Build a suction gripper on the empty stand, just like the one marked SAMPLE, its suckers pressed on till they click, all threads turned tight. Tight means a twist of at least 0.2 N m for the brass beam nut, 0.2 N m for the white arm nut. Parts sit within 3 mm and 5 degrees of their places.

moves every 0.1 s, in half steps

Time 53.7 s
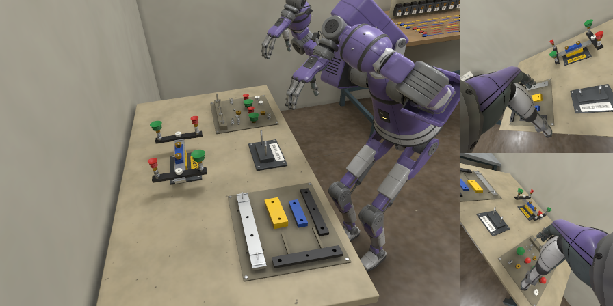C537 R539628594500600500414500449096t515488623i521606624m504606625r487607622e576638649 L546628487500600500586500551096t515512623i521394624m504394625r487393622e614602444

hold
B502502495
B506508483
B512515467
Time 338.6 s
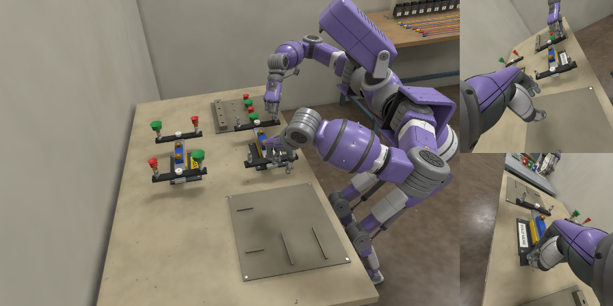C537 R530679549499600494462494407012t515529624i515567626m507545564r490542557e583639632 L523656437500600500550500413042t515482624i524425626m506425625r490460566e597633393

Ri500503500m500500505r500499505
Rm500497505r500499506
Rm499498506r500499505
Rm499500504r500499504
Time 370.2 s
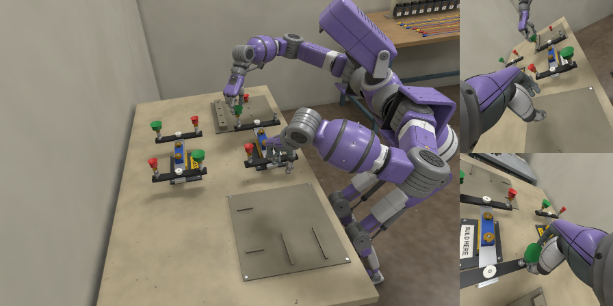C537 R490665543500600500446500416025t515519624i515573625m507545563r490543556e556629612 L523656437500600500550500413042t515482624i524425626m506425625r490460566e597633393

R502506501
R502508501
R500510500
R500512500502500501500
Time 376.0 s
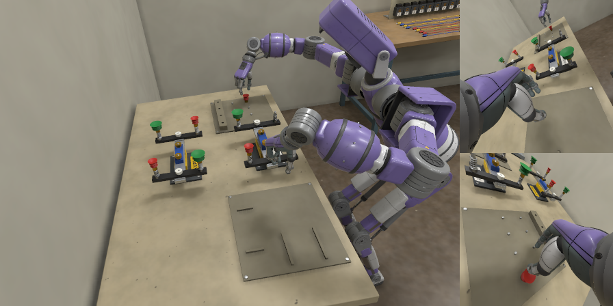C537 R501685625500600500434500425027t515518624i515575625m506543574r490540567e586641634 L523656437500600500550500413042t515482624i524425626m506425625r490460566e597633393

R503534547e498500499
R501522521e497498501
Re499496502
hold
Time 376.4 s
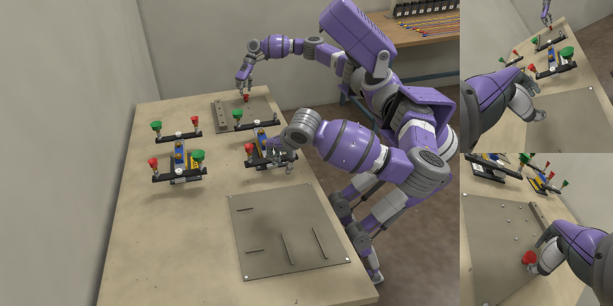C537 R501690632500600500433500425027t515518624i515575625m506543574r490540567e585641634 L523656437500600500550500413042t515482624i524425626m506425625r490460566e597633393

hold
R498520499501502498500
R498538499
R498538499500502500500
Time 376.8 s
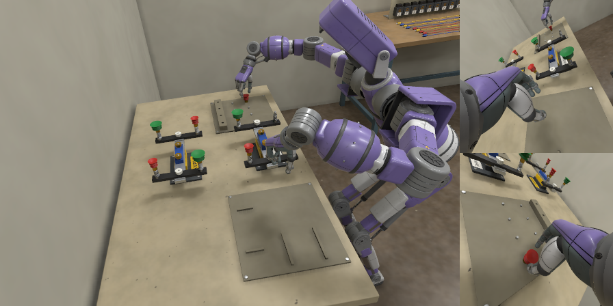C537 R501693631501600500433501426027t515518624i515576625m506543574r490540567e585642633 L523656437500600500550500413042t515482624i524425626m506425625r490460566e597633393

R500528500
hold
R500504500
hold
Rt501505501i500495500
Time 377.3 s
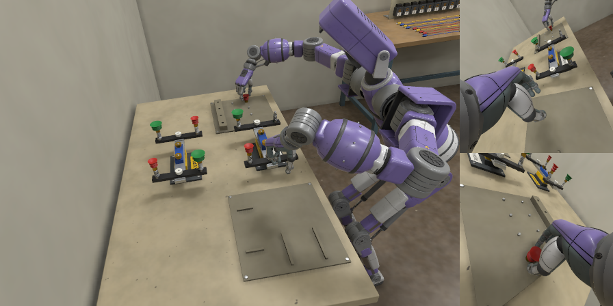C537 R501697631500600500432500426027t515518624i515576625m506543574r490540567e585643633 L523656437500600500550500413042t515482624i524425626m506425625r490460566e597633393

hold
Ri500495500
Rt500505500i500495500
Rt500505500i500495500
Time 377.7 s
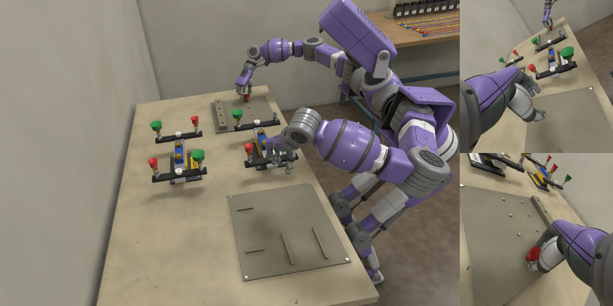C537 R501697631500600500432500426019t515523625i516570626m506543574r490540567e585643633 L523656437500600500550500413042t515482624i524425626m506425625r490460566e597633393

Rt500506500i500495500
Rt500505500i500494500
Rt500506498i500493498r500500499
Rt500512496i501487496m500500497r500500497
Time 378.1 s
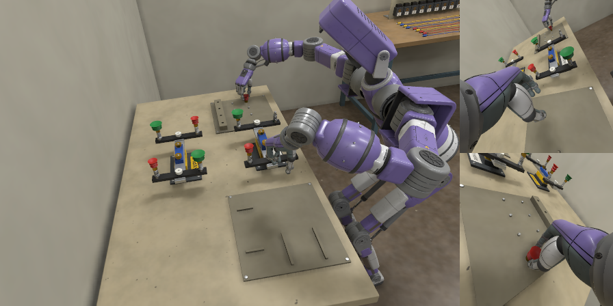C537 R501697631500600500432500426014t515526625i515567626m506543574r490540566e585643633 L523656437500600500550500413042t515482624i524425626m506425625r490460566e597633393

Rt501518494i502483494
Rm500500497r500500497
Rt502518495i503484495m500500497r500500497
Rm500500497r500500497
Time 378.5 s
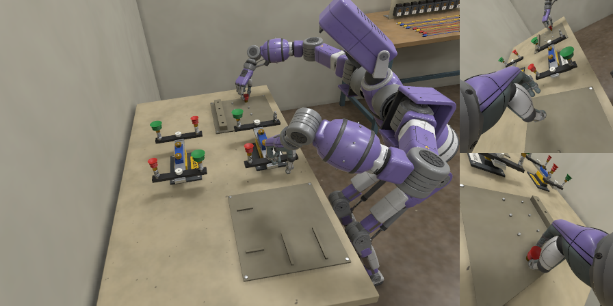C537 R501697631500600500432500426013t515527624i515566625m506543570r490540562e585643633 L523656437500600500550500413042t515482624i524425626m506425625r490460566e597633393

Rm500500497r500500497
Rm500500497r500500497
R500488500
R501468496m500500497r500501497
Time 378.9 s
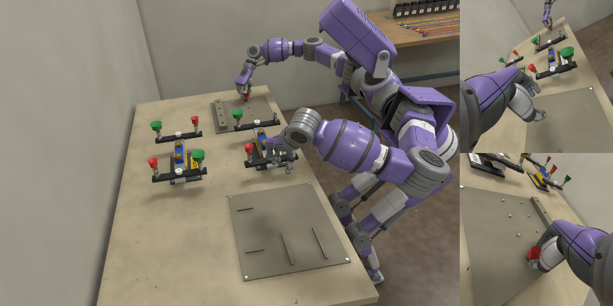C537 R501695631500600500432500427013t515527624i516566625m506543566r490540559e585643633 L523656438500600500550500413042t515482624i524425626m506425625r490460566e597633393

R510456476
R520456445498496499500
R528460421498494499500m500501498r500501499
R532464409500494500500
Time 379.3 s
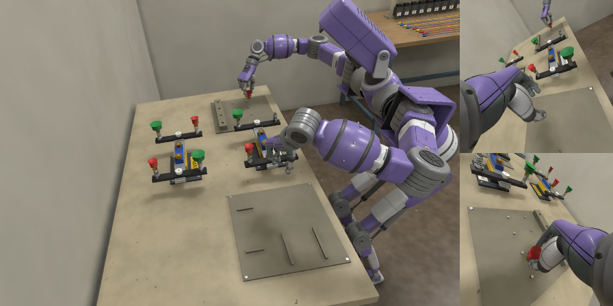C537 R505686619500600500434500425013t515527624i516566625m506544564r490541557e591642635 L523656437500600500550500413042t515482624i524425626m506425625r490460566e597633393

R534468410501494498500
R534466408498494499500m500501499r500502499
R532466409498494499500
R532468407
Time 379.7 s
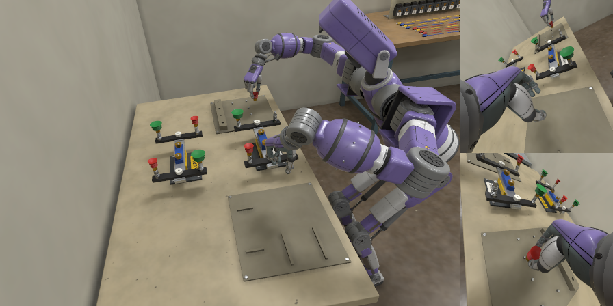C537 R512679599500600501437501422014t515527624i516566625m506545563r490543556e595641637 L523656438500600500550500413042t515482624i524425626m506425625r490460566e597633393

R532468407500494500500
R533468406498494499500
R532468407498494499500
R534468410498494499500
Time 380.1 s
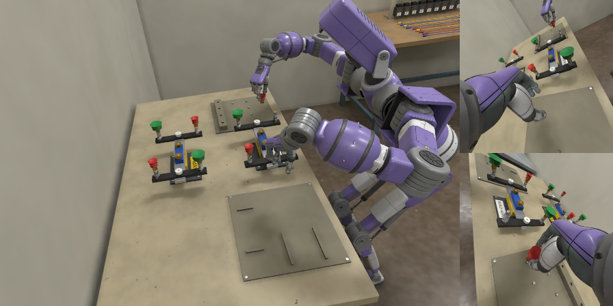C537 R519672578500600501440500420014t515527624i516566625m506545563r490544556e594640636 L523656437500600499550500413042t515482624i524425626m506425625r490460566e597633393

R534468408498494499500
R532468409500494500500
R531470411500494500500
R532472409498494499500
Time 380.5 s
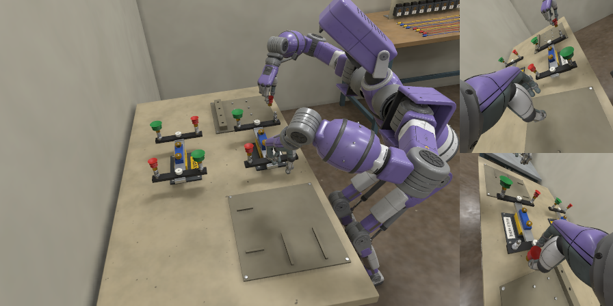C537 R526665558500600501444501417014t515527624i516566625m506545563r490544556e586638634 L523656437500600499550500413042t515482624i524425626m506425625r490460566e597633393

R527484425498494499500t503517495
R519502447
R511510472e494478494 Le499500502
hold
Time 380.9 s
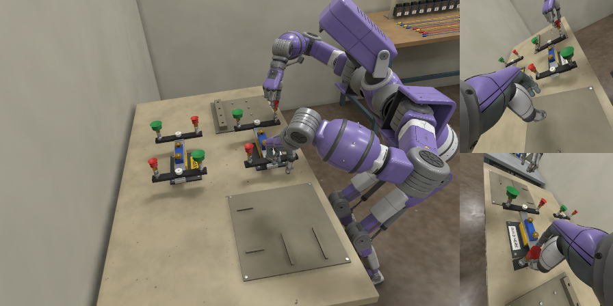C537 R530665548500600500446500416014t516527624i516566625m506545563r490544556e579635631 L523656438500600500550500413042t515482624i524425626m506425625r490460566e597633393

hold
hold
hold
hold
R500502500
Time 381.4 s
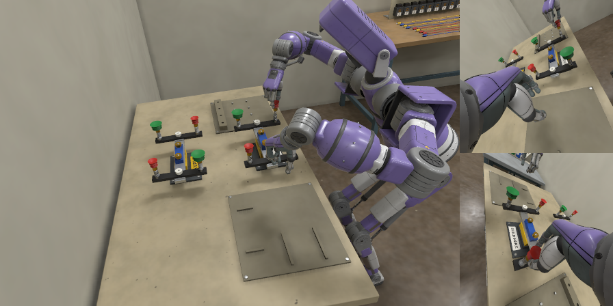C537 R530665548500600500446500416014t516527624i516566625m506545563r490544556e580634631 L523656437500600500550500413042t515482624i524425626m506425625r490460566e597633393

R499504502500498500500
R499506502499498502500
R499508502
R500510500
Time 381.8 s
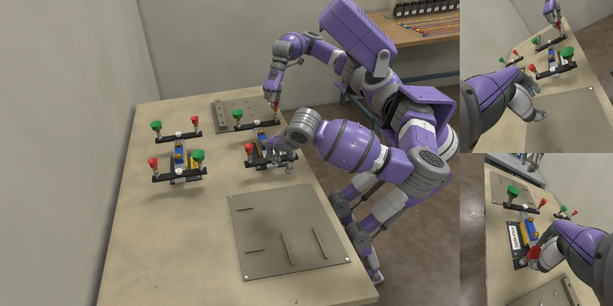C537 R530667549499600500446499416014t516527624i516566625m506545563r490544556e580635631 L523656437500600500550500413042t515482624i524425626m506425625r490460566e597633393

R500512500
R500512500
R500512500
R500512500
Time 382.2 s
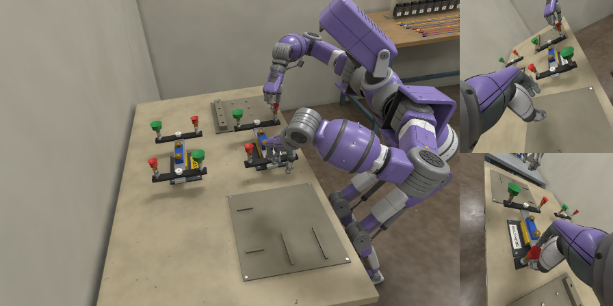C537 R530669549499600500446499416014t516527624i516566625m506545563r490544556e581636631 L523656437500600500550500413042t515482624i524425626m506425625r490460566e597633393

hold
R500502500
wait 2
Rt501510498i501490498
Rt500502500i500498500
Rt500499500i500501500
Rt500499500i500501500
Rt500498500i500502500
Rt500498500i500502500
Rt500493500i500507500m500499503r500499503
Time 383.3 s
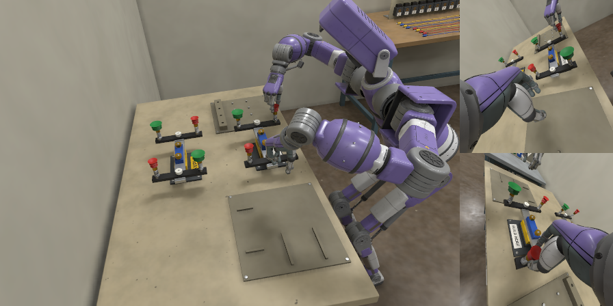C537 R530670549499600500446499416018t516524624i516569626m506545563r490544556e581636631 L523656437500600500550500413042t515482624i524425626m506425625r490460566e597633393

Rm500498507r500497506
Rm500498507r500497506
Rm500499507r500498507
Ri499501500m500500505
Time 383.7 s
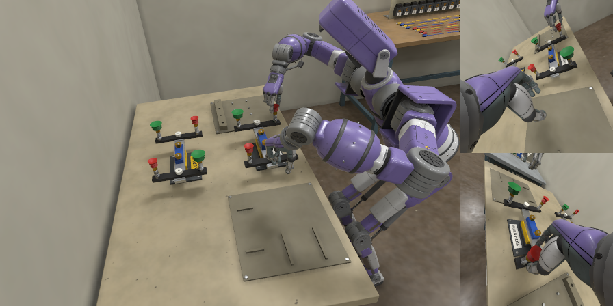C537 R530670549499600500446499416026t515518624i516575626m506543570r490540562e581636631 L523656437500600500550500413042t515482624i524425626m506425625r490460566e597633393

hold
R500492500m500501502r500500502
R500470500
R506458506
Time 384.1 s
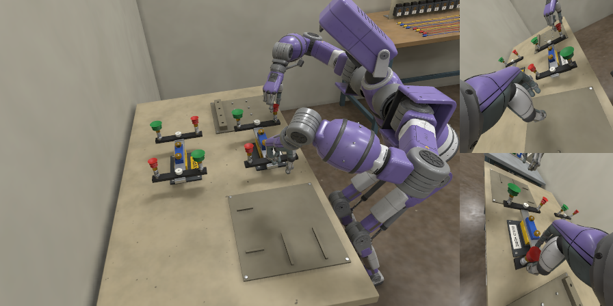C537 R530667549499600500446499416027t516518624i515576626m506544574r490540566e581635631 L523656438500600500550500413042t515482624i524425626m506425625r490460566e597633393

R519470525
R524490537501500498500
R516504528
R507514511
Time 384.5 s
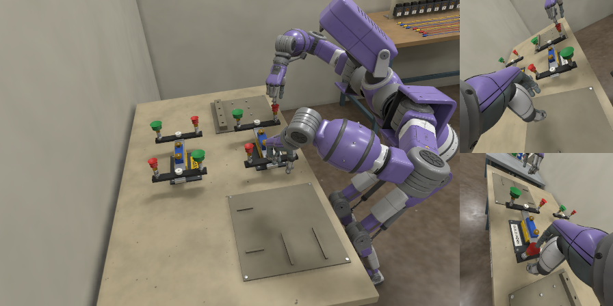C537 R534664555499600500446499416027t516518624i515576626m506544574r490540566e586636634 L523656438500600500550500413042t515482624i524425626m506425625r490460566e597633393

R501516503
R501518503
R501522503
R499526502
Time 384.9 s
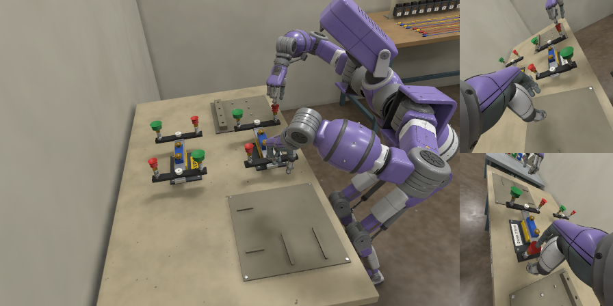C537 R534665555498600498446498416027t516518624i514576625m506544574r490540566e588637634 L523656437500600500550500413042t515482624i524425626m506425625r490460566e597633393

Ri501500500
R501524503
hold
Ri501500501
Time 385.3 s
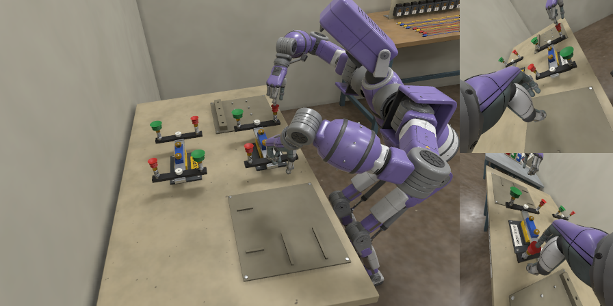C537 R534665554498600497446496416027t515518624i515576624m506544574r490540566e588637635 L523656437500600500550500413042t515482624i524425626m506425625r490460566e597633393

R501516503506498494500
R501498503i501500502
R497480510506502496500
R487462527503506497500
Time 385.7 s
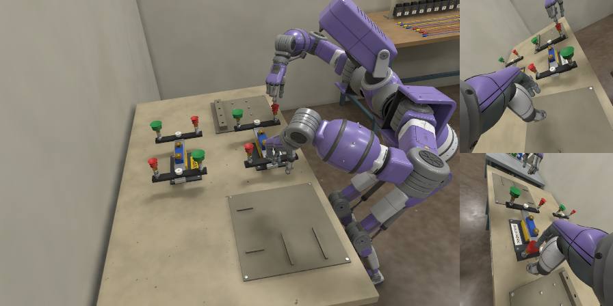C537 R533662556500600499446499416027t516518624i516576626m506544574r490540566e587636634 L523656437500600500550500413042t515482624i524425626m506425625r490460566e597633393

R480454548503510499500
R472458567502512501500i499500499
R466464577502514501500
R466468579500514500500
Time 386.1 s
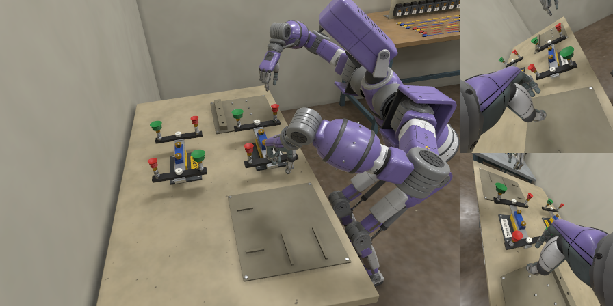C537 R527653571500600500438500421027t516518624i515576625m506544574r490540566e590636635 L523656438500600500550500413042t515482624i524425626m506425625r490460566e597633393

R469472568500514500500
R477478551502510501500
R485486533502506501500
hold
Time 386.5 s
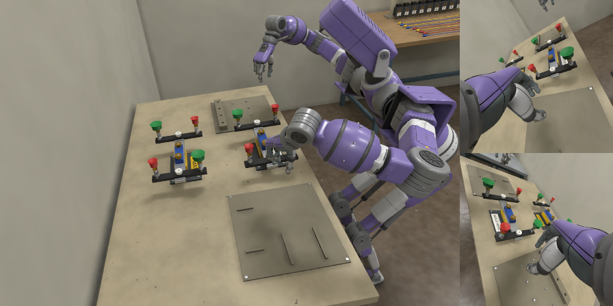C537 R523649581500600500433500426027t516518624i515576625m506544574r490540566e591636635 L523656437500600500550500413042t515482624i524425626m506425625r490460566e597633393

R499498504
R500500500
hold
hold
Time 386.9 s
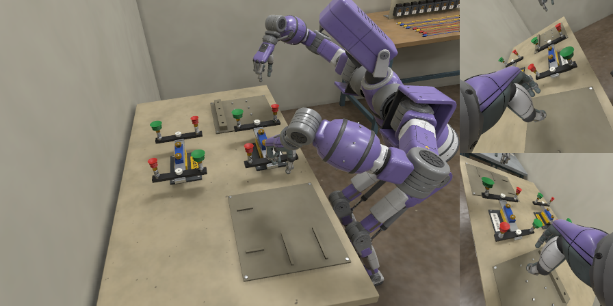C537 R523649581500600500433500426027t516518624i515576625m506544574r490540566e591636635 L523656437500600500550500413042t515482624i524425626m506425625r490460566e597633393

hold
hold
hold
hold
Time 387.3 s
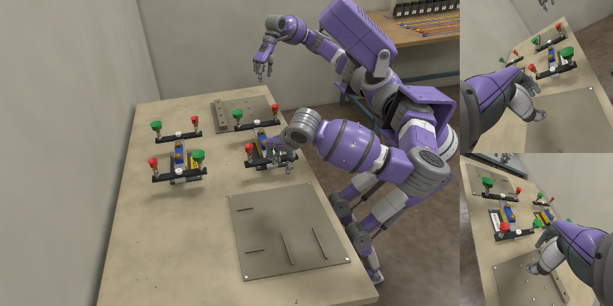C537 R523649581500600500433500426027t516518624i515576625m506544574r490540566e591636635 L523656437500600500550500413042t515482624i524425626m506425625r490460566e597633393

done
